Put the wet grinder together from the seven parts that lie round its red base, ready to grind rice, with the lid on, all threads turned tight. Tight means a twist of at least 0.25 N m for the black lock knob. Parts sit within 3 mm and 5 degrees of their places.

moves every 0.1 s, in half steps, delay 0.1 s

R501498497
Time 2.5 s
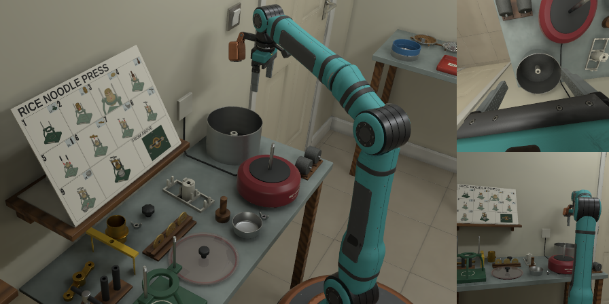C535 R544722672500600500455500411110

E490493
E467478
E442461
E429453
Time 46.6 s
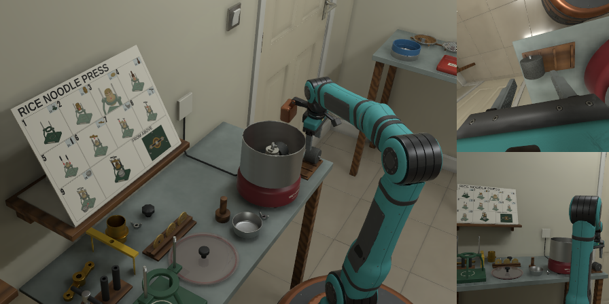C535 R596776664507599512448514416070

R502544503
R503554505
R505558504
R505552504
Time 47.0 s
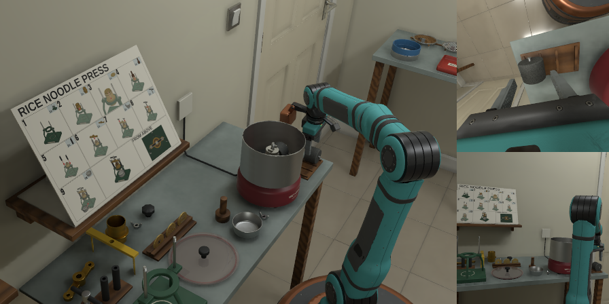C535 R596782665507599512448514416070

R505542504
R504530502
R503518501
hold
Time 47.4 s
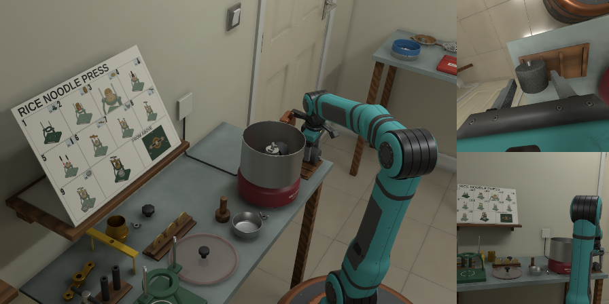C535 R596789666507599512448514416070

hold
hold
R501498497500500500460
R501498497500500500460
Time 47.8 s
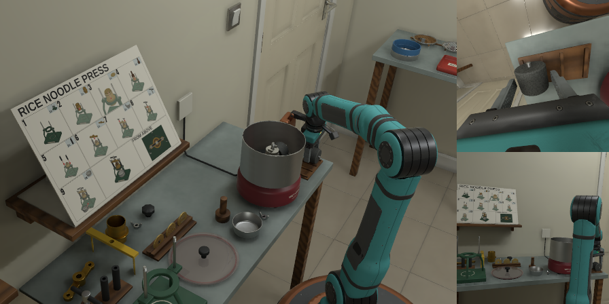C535 R597790666507599512448514416070

R501498497500500500460
R502498499500500500490
R502498499500500500490
R502498499500500500490
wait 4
R501486497
R499470494
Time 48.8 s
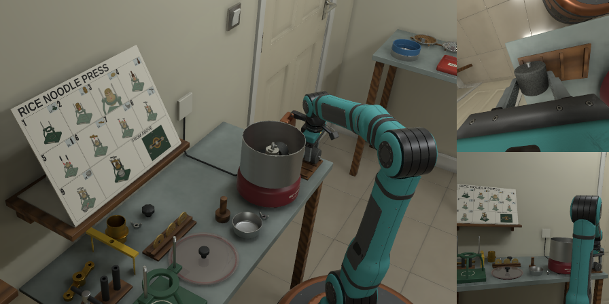C535 R597790665507599512448514416057

R494440490500502500500
R490412483500506500500
R483386473499516503500
R475370464498526504500
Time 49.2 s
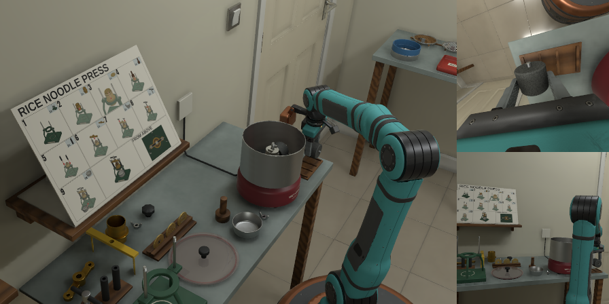C535 R596782664507599512447514417057

R469364453498538504500
R464364450498544504500
R462370446497548505500
R462374446497550506500
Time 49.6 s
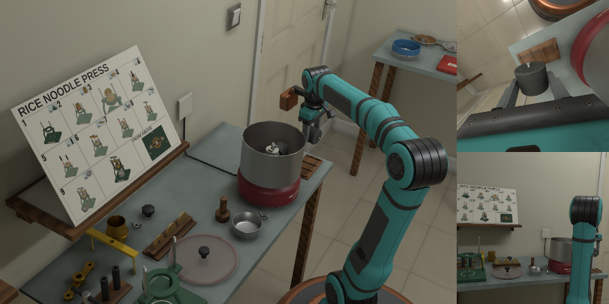C535 R591761657507599509431512429057

R461380445497552506500
R460388445496552505500
R457398444498552503500
R453410443498552503500
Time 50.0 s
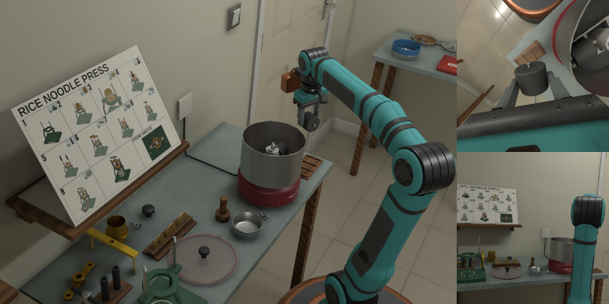C535 R585745650507600506416509447057

R451426440498552504500
R444444438498550505500
R440460436498550506500
R438474434498550506500
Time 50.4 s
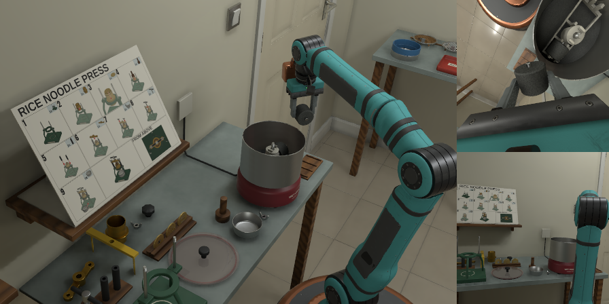C535 R576732640506600503403507476057

R437484433499552506500
R435492432499552506500
R435496433500552506500
R434500434500552504500
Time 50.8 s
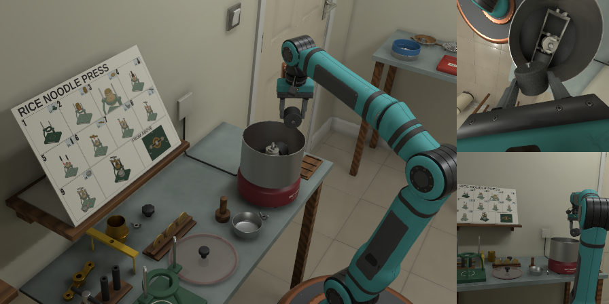C535 R566730630504600502400504504057

R435504435500552504500
R434508435499552504500
R436518434499550506500
R438528437497548505500
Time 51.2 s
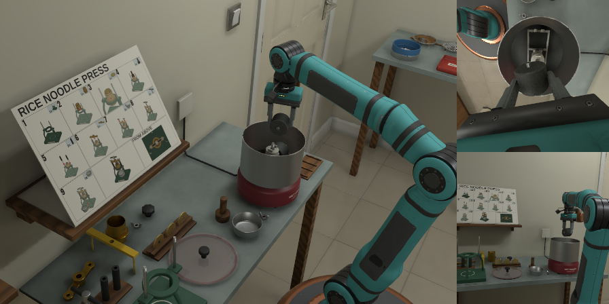C535 R556730620502600501405502532057

R451550448498540505500
R463568462497530503500
R479572477
R491562489
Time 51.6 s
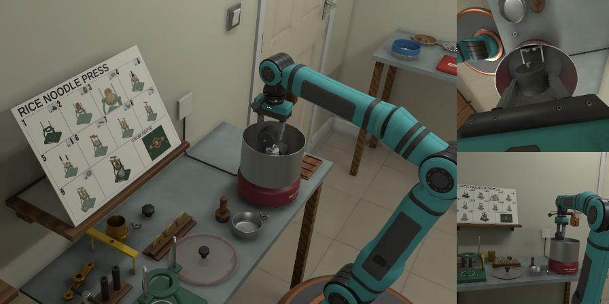C535 R548739612500600500414500551057

R497540495
hold
hold
R502498499
